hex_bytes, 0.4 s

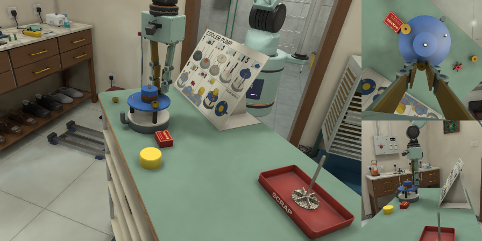R -43 368 866, 0 100 0, -81 0 58, 26. Camera 499, 4 50 86, 100 -8 0

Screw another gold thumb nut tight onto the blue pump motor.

8C88147F2800800800D9D
